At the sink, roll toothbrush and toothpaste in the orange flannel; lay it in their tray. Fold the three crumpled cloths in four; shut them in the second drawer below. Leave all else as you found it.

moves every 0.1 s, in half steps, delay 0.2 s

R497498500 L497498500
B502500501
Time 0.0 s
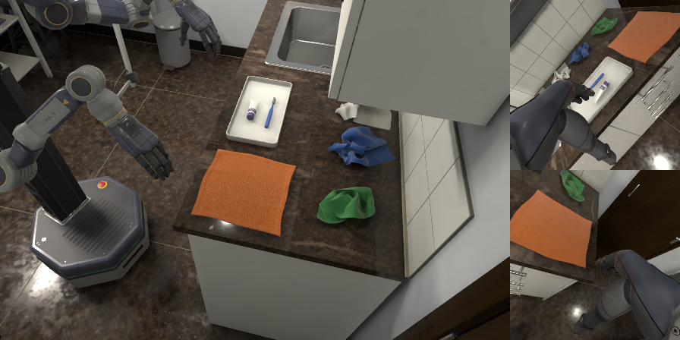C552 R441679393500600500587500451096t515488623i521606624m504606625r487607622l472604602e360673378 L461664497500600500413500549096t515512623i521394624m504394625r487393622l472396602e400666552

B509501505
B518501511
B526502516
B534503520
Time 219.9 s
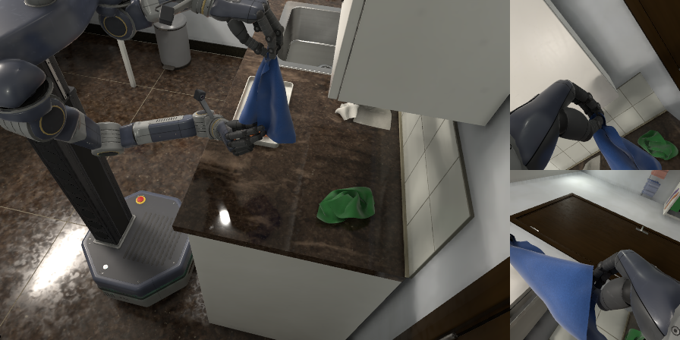C552 R511657403591461487478481404000t516546621i523556625m506554623r490543556l478541551e397699429 L512604405555582484421558522000t516456622i523446625m507445625r490457556l478458551e480610488

R489496483494486509500e473512488 L497504502
R487494480493484510500 L495504504498502501500
R485492477493480513500 L494506505
R483492475492478516500 L495506506500502503500
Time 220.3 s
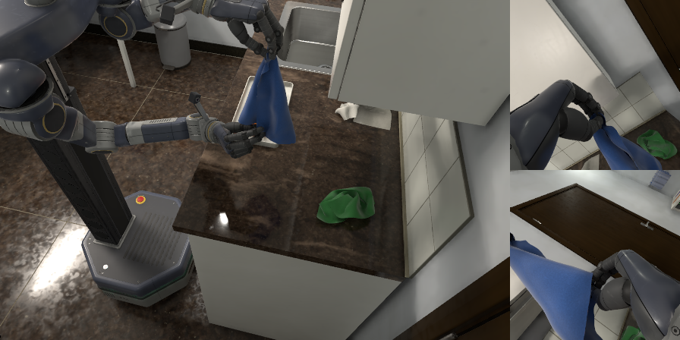C552 R510657401594466496488477403000t516546621i523556625m506554624r490543556l478541551e393699430 L512605405555582484421557522000t516456622i523446625m507445625r490457556l478458551e480611489

R481490472491476517500 L493508508498502504500
R483488471491474517500 L493510508498502504500
R483488471491474517500 L495510506498502504500
R483490471491474517500 L495510506498502504500
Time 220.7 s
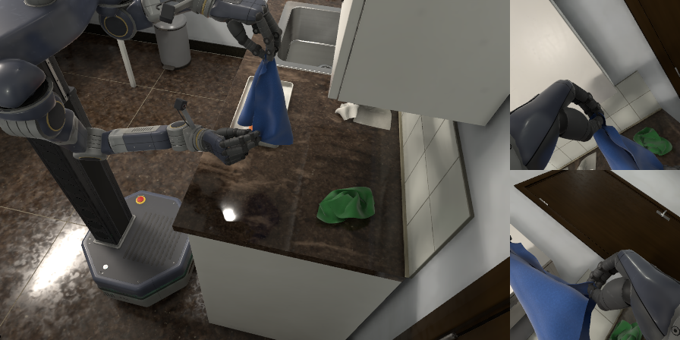C552 R507656396596478515508471405000t516546621i523556625m506554624r490543556l478541551e385702426 L511607407552583481420556523000t516456622i523446625m507445625r490457556l478458551e481613491

R482492473491474517500 L492512506498502504500
R483490475491476517500e533480530 L491512504498502504500
R483490475491476517500e545488516 L491512504498502504500
R485492474491476517500 L491512504498500504500
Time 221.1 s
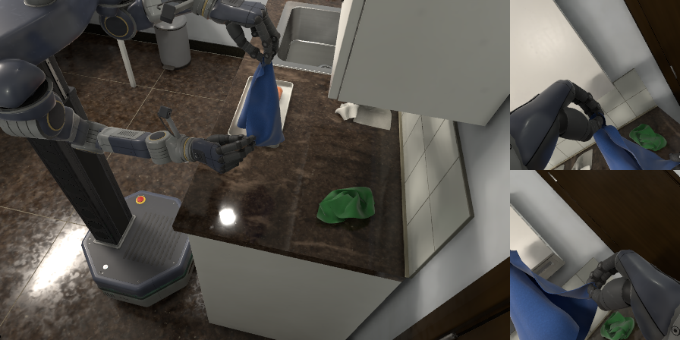C552 R503654390593492535530466411000t517546621i523556625m506554624r490543556l478541551e385699431 L510610408550584479419553523000t516456622i523446625m507445625r490457556l478458551e481615493

R485490474493474518500 L490514503496500505500
R482488473493474518500 L490516503496502505500
R482490473493472518500 L488518504496502505500
R482490473495472519500 L485518504496502508500
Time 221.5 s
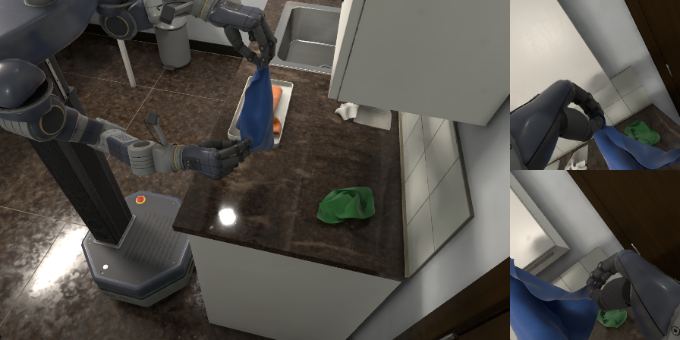C552 R501653386587505549548466419000t517546621i523557625m506554624r490543556l478541551e397698431 L509613409547585477417551523000t516456622i523446625m507445625r490457556l478458551e482618494

R482490473495472519500 L485518504496502508500
R482488473493472518500 L486520505496502508500
R481488472492474519500 L484522505496502508500e503514513
R481488472492476519500 L484522505496502508500
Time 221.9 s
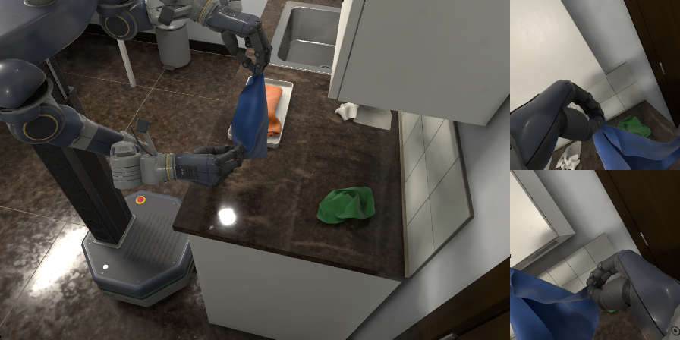C552 R496651380571521567570472434000t517546621i523557625m506554624r490543556l478541551e415699419 L506618409541587474415547522000t516456622i523446625m507445625r490457556l478458551e483621495

R481488472491476517500 L484522505496502508500
R481488475491478514500 L484522505496502508500
R482488476490482513500e538478428 L484522505496502508500
R481488479487484513500e523488425 L482522506498502507500
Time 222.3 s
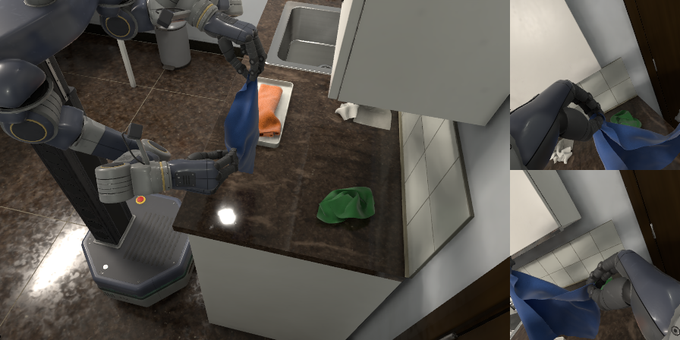C552 R492649374554534577584478450000t517546621i523557625m506554624r490543556l478541551e435692405 L503623410535589470412542522000t516456622i523446625m507445625r490457556l478458551e483625497

R480490480487488513500e512492430 L482520506496502505500
R481490482486492508500e495504428 L484520505495500506500
R483492485482494506500e482514423 L482520503495500506500
R482494486479496506500e476512425 L482520503496500508500
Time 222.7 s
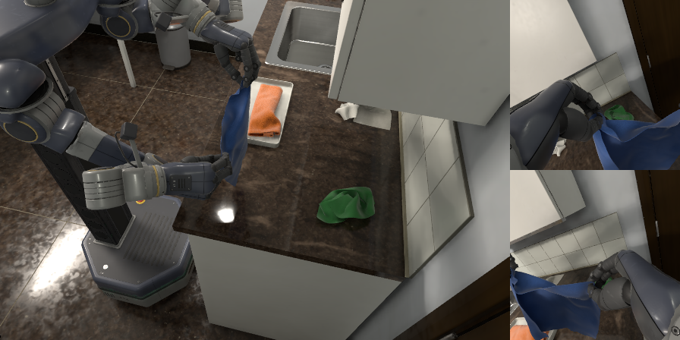C552 R488647369542546578591483461000t517546621i523557625m506554624r490543556l478541551e441688389 L499628411530589467410539522000t516456622i523446625m507445625r490457556l478458551e484629499

R480492487478498504500e474508427 L481520502498500507500
R479490489475498504500e473502428 L480522503496502505500
R479490489474498505500e473496428 L478524501495502506500
R478492491472498503500e472492431 L478524501496500508500
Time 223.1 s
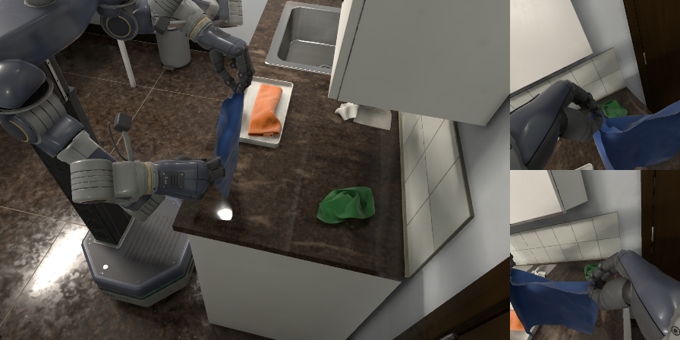C552 R485646366538558572592481466000t517546621i523557625m506554624r490543556l478541551e436690372 L496632411526590464409535521000t516456622i523446625m507445625r490457556l478458551e484633499

R480494493472498503500e473488435 L478522501496500508500
R481492492472498503500e474484439 L479520499495500506500
R481492492472500503500e476480445 L480520500495500506500
R482494493474500505500e478480451 L480520500496500505500
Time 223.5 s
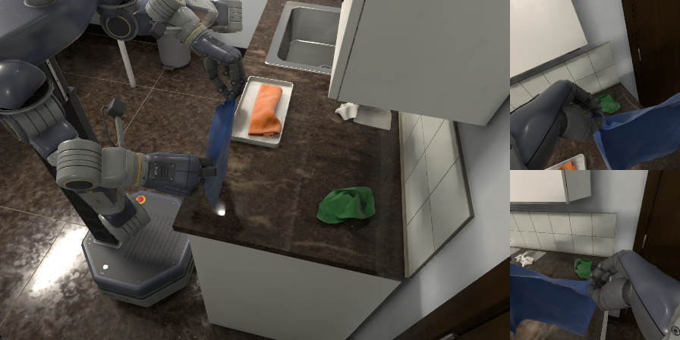C552 R480645363534575556594478473000t517546621i523557625m506553623r490543556l478541551e430689357 L491638411520590461407530520000t516456622i523446625m507445625r490457556l478458551e484638500

R484496495477498503500e480482460 L483518501496500505500
R485496497478498501500e483484468 L484514499
R489496498483500501500e488486474 L486510501498500504500
R492494499487500500500e489488479 L488508501
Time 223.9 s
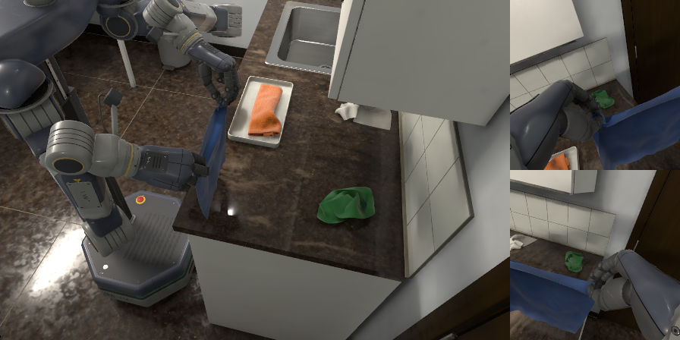C552 R476645361532586541594475478000t517546621i523557625m506553623r490543556l478541551e425684346 L487643410517589458406527520000t517456622i523446625m507445624r490457556l478458551e484641499

R493496500493500500500
R496498501 L497500502
hold
hold
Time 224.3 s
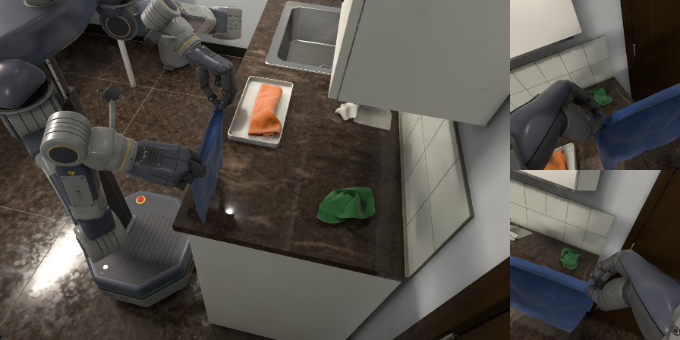C552 R475645360531589533594474480000t517546621i523557625m506553623r490543556l478541551e423682341 L485644410515589457405526519000t517456622i523446625m507445624r490457556l478458551e484642499

hold
hold
hold
hold
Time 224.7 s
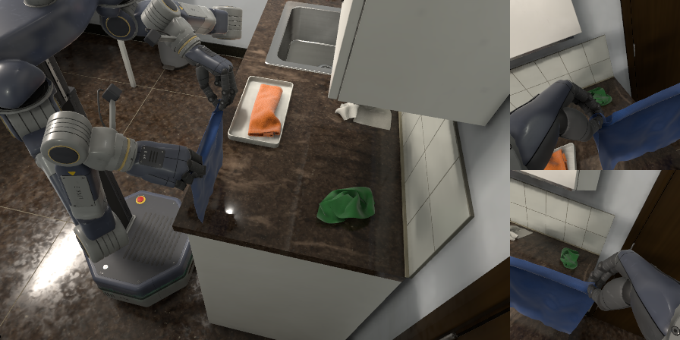C552 R475645360531589534594474480000t517546621i523557625m506553623r490543556l478541551e423682341 L485644410515589457405526519000t517456622i523446625m507445624r490457556l478458551e484643499

hold
hold
hold
hold
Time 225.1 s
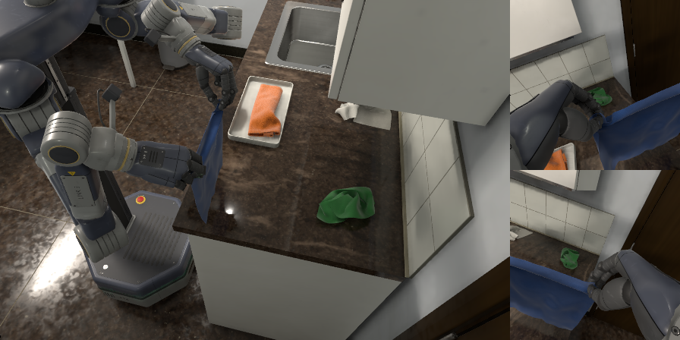C552 R475645360531589534594474480000t517546621i523557625m506553623r490543556l478541551e423682341 L485644410515589457405526519000t517456622i523446625m507445624r490457556l478458551e484642499

hold
hold
hold
hold
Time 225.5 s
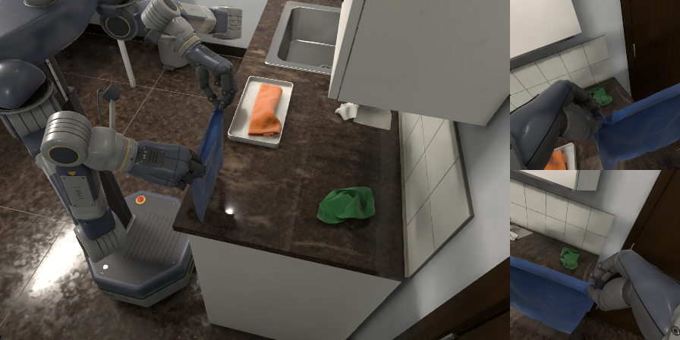C552 R475645360531589534594474480000t517546621i523557625m506553623r490543556l478541551e423682341 L485644410515589457405526519000t517456622i523446625m507445624r490457556l478458551e484642499

hold
hold
R499506498e489506498 L499508498
R499514496e478512497 L500520497
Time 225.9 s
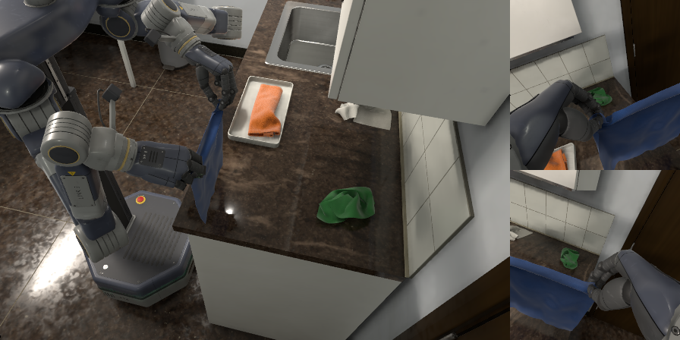C552 R475645360531589534594474480000t517546621i523557625m506553623r490543556l478541551e423682341 L485644410515589457405526519000t517456622i523446625m507445624r490457556l478458551e484642499

R500522493e469518496 L501528494
R501526492e464520495 L501532494
R502528493e459520496 L504534495
R505528494e460518498 L508534497
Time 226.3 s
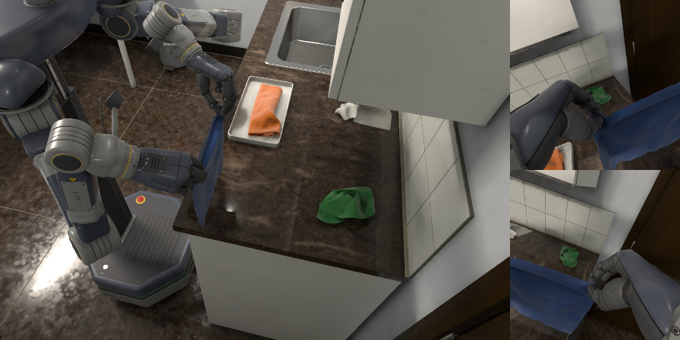C552 R475649358531589534595474480000t517546621i523557625m506553623r490543556l478541551e419684341 L486649409515589457405526519000t517456622i523446625m507445624r490457556l478458551e484645499

R509526496e469514499 L510532500
R513524497e481514505 L513530500
R519524498500500500500e491514512 L519528498
R525524496 L523528497500500503500
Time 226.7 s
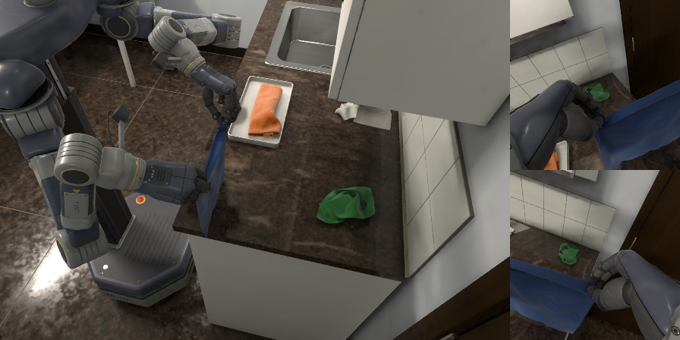C552 R477655357531589534595474480000t517546621i523557625m506553623r490543556l478541551e410689340 L488657407515589457405526519000t517456622i523446625m507445624r490457556l478458551e483650500

R531526494500500503500 L528526497
R534526495 L532526496
R535524493500500503500 L535526496501500502500
R535524493 L535526496e496510511
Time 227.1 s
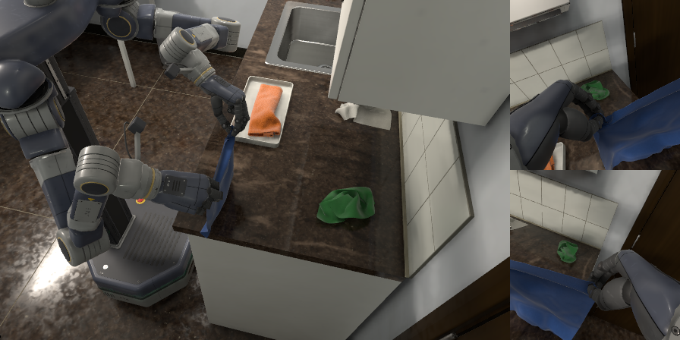C552 R484661356530589534595476480000t517546621i523557625m506553623r490543556l478541551e409691342 L494663406514589457405524520000t517456622i523446625m507445624r490457556l478458551e481654503

R536524495501500502500 L535526496500500503500e496508511
R535524493501502502500 L534526495500500503500
R535524493500502503500 L532526496500500503500
R532524493500500503500 L530524497500500503500
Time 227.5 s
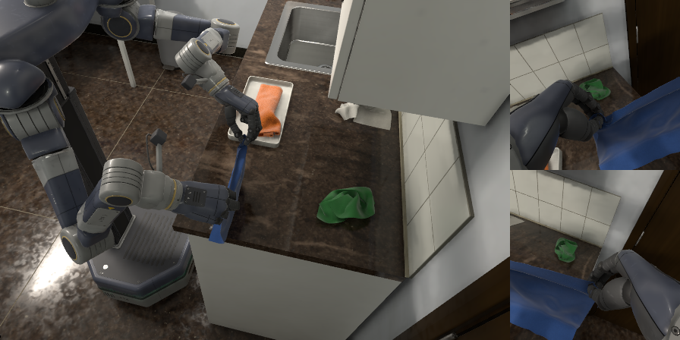C552 R492667354528590535596478480000t517546621i523557625m506553623r490543556l478541551e411692344 L502670404512590458405522520000t517456622i523446625m507445624r490457556l478458551e480657505

R531524494 L530526497501500502500
R531526494501500502500 L529526495501500502500
R531528494500500503500 L529528495501500502500
R532528493 L532530496500500503500e498506497
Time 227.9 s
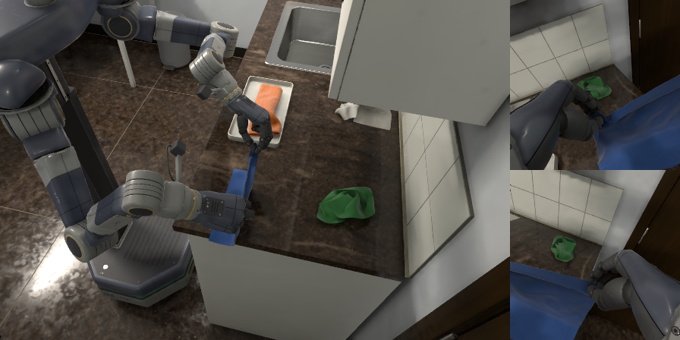C552 R499672353526590535596480480000t517546621i523557625m506553623r490543556l478541551e413692346 L508675403510590458404520520000t517456622i523446625m507445624r490457556l478458551e479660505

R534528495500502503500 L532530496500500503500e499504498
R534528495 L533528497500498503500
R534526495500500503500 L532528496500500503500
R531526494 L529528495501500502500
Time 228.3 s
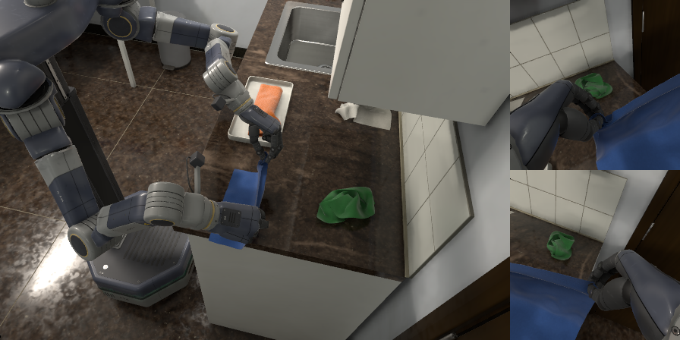C552 R508680351524591535596483480000t517546621i523557625m506553623r490543556l478541551e415692347 L516683402508591458404518520000t517456622i523446625m507445624r490457556l478458551e479662505

R528526494501500502500 L528528497502500503500
R526524495 L525524496
R524518495500500503500 L523520497
R519516495 L519518498500500503500
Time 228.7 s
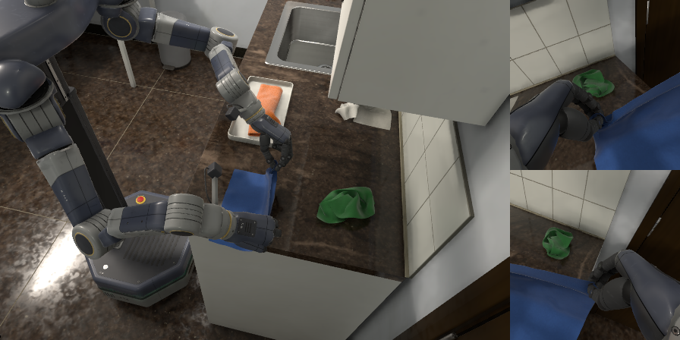C552 R515686349522591536597485480000t517546621i523557625m506553623r490543556l478541551e417691347 L523689400506591459403515520000t517456622i523446625m507445624r490457556l478458551e478664503

R513512497 L514512499
R510508500 L510508500
hold
R498500501 L498500501
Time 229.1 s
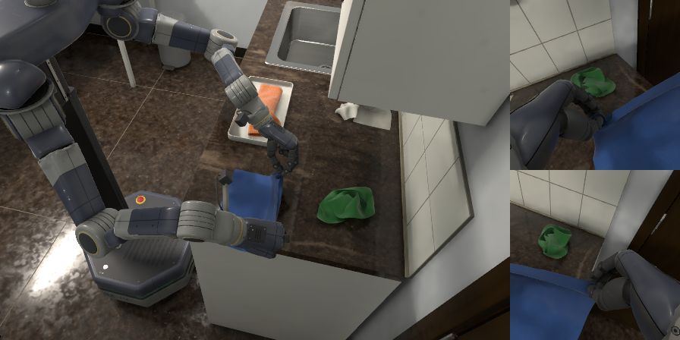C552 R519690348520591536597486480000t517546621i523557625m506553623r490543556l478541551e419690347 L527693399504591459403514520000t517456622i523446625m507445625r490457556l478458551e478665501

hold
hold
hold
R492498503 L494500505
R484498505500500497500 L489500506500500497500e499500506
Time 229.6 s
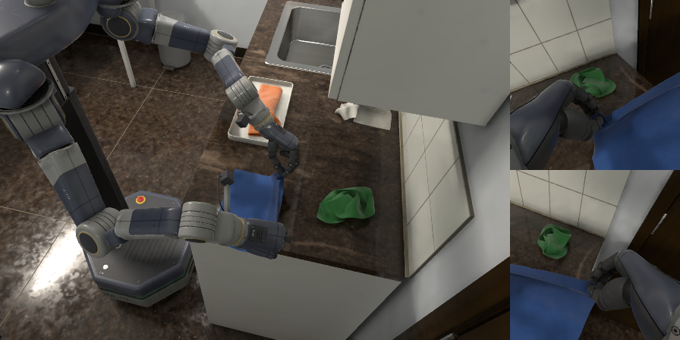C552 R520690348521591536597486480000t517546621i523557625m506553623r490543556l478541551e420690348 L527693399504591459403514520000t517456622i523446625m507445625r490457556l478458551e478665501

R476500505499500496500 L485500507500500493500e497502510
R470500507498500494500 L480502507500500493500e494508512
R467500510498500491500 L476504508498500494500e491514512
R467502510498500491500 L476504508497500492500e491516512
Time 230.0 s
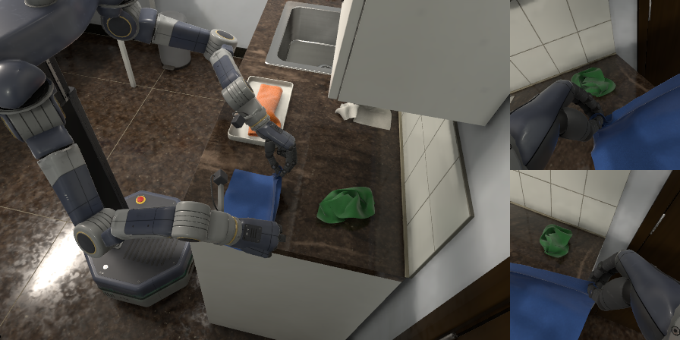C552 R516691349523591535597484480000t517546621i523557625m506553623r490543556l478541551e417692349 L525694400507591459404517520000t517456622i523446625m507445625r490457556l478458551e478666502

R466502508497500492500 L476506508498500491500e491516512
R466504508497500492500 L476506508498500491500
R467506510500500493500 L476506508498500491500
R469506509500500493500 L476508508498500491500
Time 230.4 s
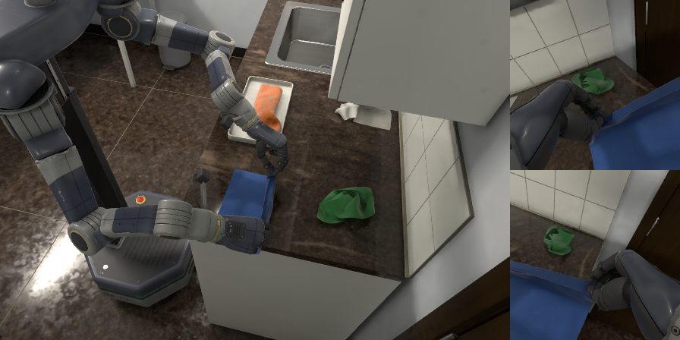C552 R509691351529590534595477480000t517546621i523557625m506553623r490543556l478541551e411698352 L520695401513590457405523520000t517456622i523446625m507445625r490457556l478458551e476669505

R469508509498500491500 L476510508498500491500
R469512509498500491500 L476512508498500491500
R469516509498500491500 L474514509498500491500
R469516509497500490500 L474512509498500491500e484518512
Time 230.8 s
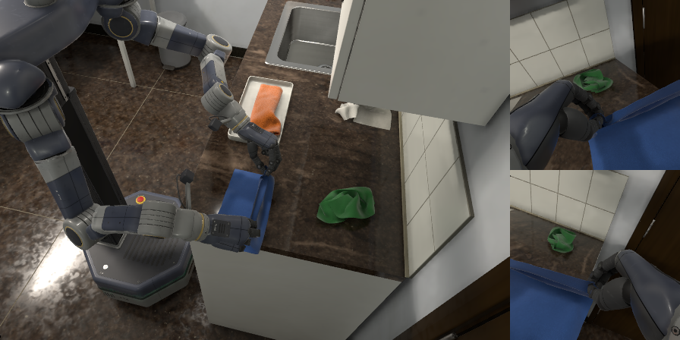C552 R504693352534588533594471480000t517546621i523557625m506553623r490543556l478541551e404703358 L516697402518588456406529520000t517456622i523446625m507445625r490457556l478458551e473674508

R469516509498500491500 L476512508498500491500e484516509
R472516509498498491500 L479514509498500491500e483518508
R473516508498498491500 L480514507498500491500
R473516508498500494500 L479512506500500493500
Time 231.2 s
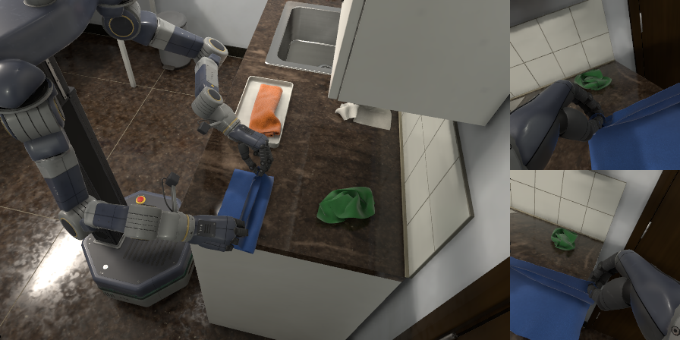C552 R497697354541586532591464480000t517546621i523556625m506553623r490543556l478541551e396708367 L511700404525586455409536519000t517456622i523446625m507445625r490457556l478458551e469679510

R475518507498500494500 L480512507500500493500
R475518507498500491500 L480514507498500491500
R476518505500500493500 L482512506498500494500
R479516506498500494500 L484512505498500494500
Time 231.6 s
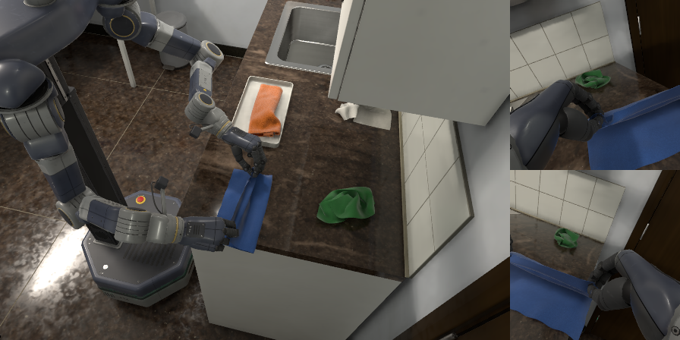C552 R492701356546584531589458481000t517546621i523556625m506553623r490543556l478541551e390711377 L507703405530584454411542519000t517456622i523446625m507445625r490457556l478458551e465683512

R479516506498500494500 L484512505500500493500
R481514505499500496500 L485512507499500496500
R482514503499500496500 L486510505499500496500e489508506
R484514505499500496500 L488510504499500496500e491506504
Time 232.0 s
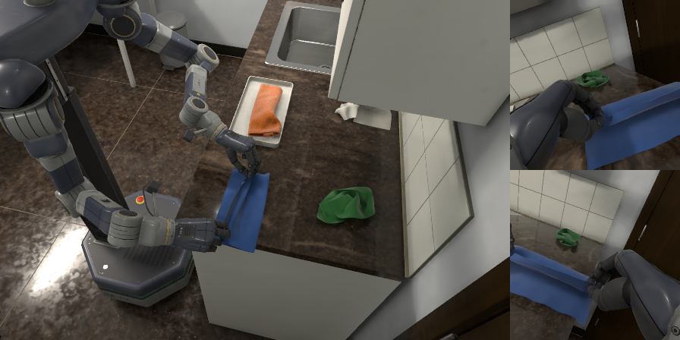C552 R488705357550582530587454481000t517546622i523556625m506553623r490543556l478541551e386712386 L504706406533582453413546518000t517456622i523446625m507445625r490457556l478458551e460687513

R484516505499500496500 L488510504499500496500e491508504
R485514504 L488510504
R488510501499500498500 L488508504500500497500
R491508502 L492504503
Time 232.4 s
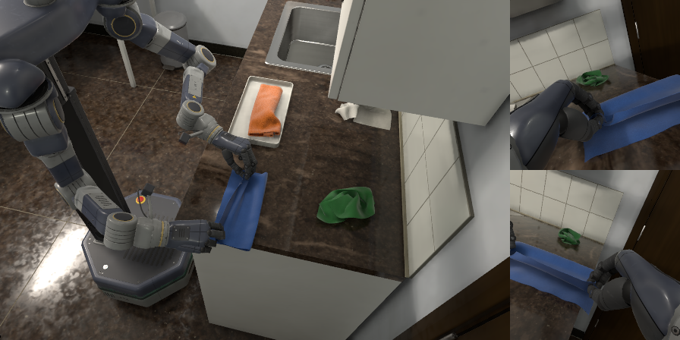C552 R484709358553580529585451482000t517546622i523556625m506553623r490543556l478541551e383712392 L501709407536580452415549518000t517456622i523446625m507445625r490457556l478458551e458689514

R494504502 L497502502
hold
hold
hold
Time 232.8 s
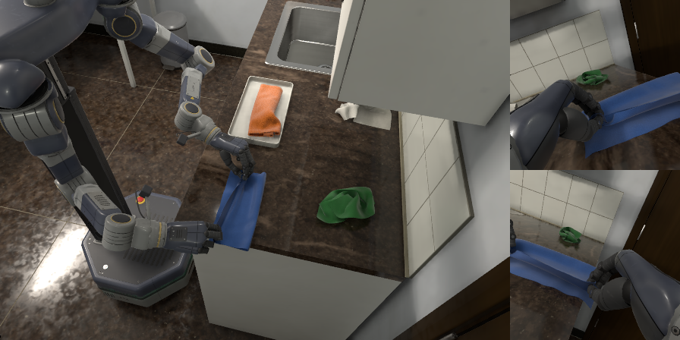C552 R483710358553580529585450482000t517546622i523556625m506553623r490543556l478541551e382712395 L500710407537580452415550518000t517456622i523446625m507445625r490457556l478458551e456691515

hold
R504486499 L506486501
R510472497 L513474497
R515470496 L519472495
R518476494 L522478496
R520486493 L525486496e516484495
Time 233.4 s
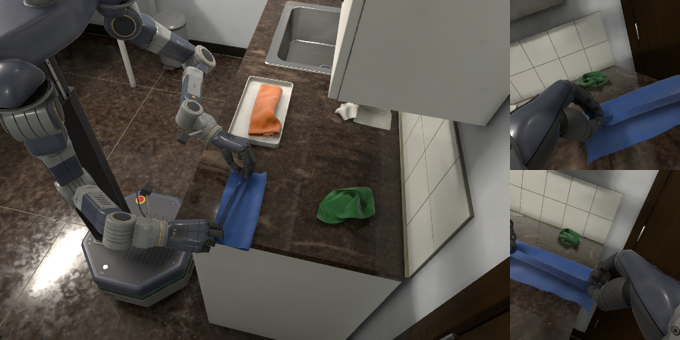C552 R484707358553580529585450482000t517546622i523556625m506553623r490543556l478541551e383712392 L502707407537580452415550518000t517456622i523446625m507445625r490457556l478458551e458689514

R522494493 L525494496e515486496
R519498495 L520500497e509492498
R514500495 L514502499e504496499
R503506498 L506506501e500502500
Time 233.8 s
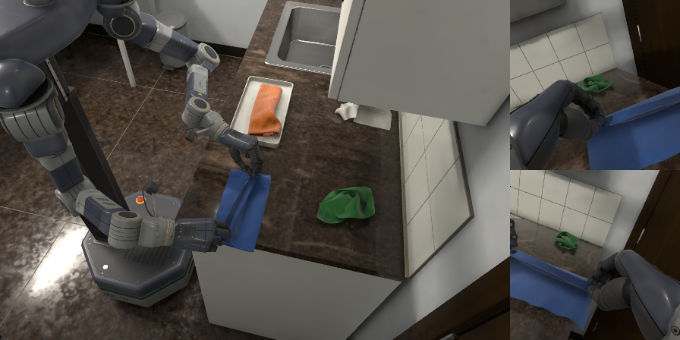C552 R489704356553580529585451482000t517546622i523556625m506553623r490543556l478541551e386712386 L507704405537580453415550518000t517456622i523446625m507445625r490457556l478458551e461686513

R494510502 L497510502e494506502
R487516503 L488516504e490510503
R484518502 L486518505e488510504
R484518502 L486516505e488510504
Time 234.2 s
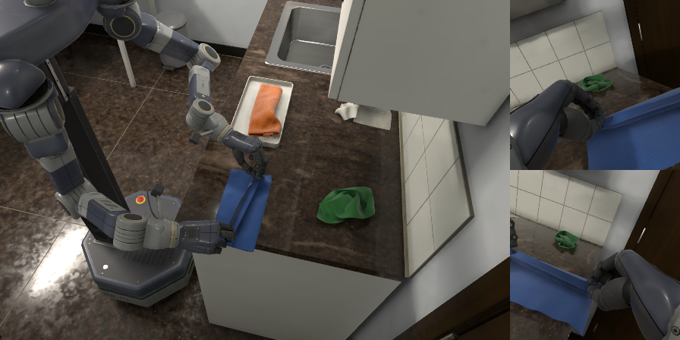C552 R491706356553580529585451482000t517546622i523556625m506553623r490543556l478541551e386712385 L509706405537580453415550518000t517456622i523446625m507445625r490457556l478458551e461687513

R487514503 L488512504e490508503
R491508502 L494506502e496504501
hold
hold
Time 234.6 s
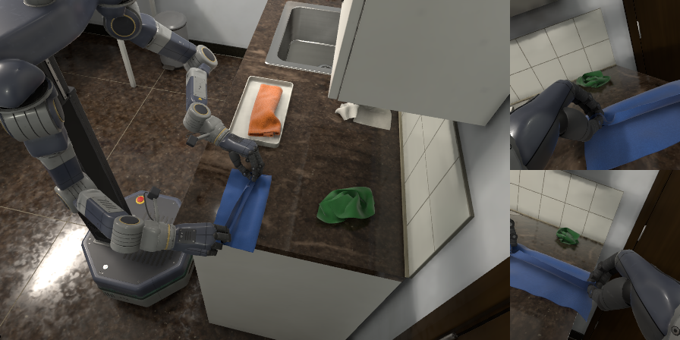C552 R488710357553580529585450482000t517546622i523556625m506553623r490543556l478541551e384712390 L507709406537580452415550518000t517456622i523446625m507445625r490457556l478458551e459689513

hold
R491498502 L492500503
R487498503 L486500505
R482498503 L484498505
R482498503 L484498505
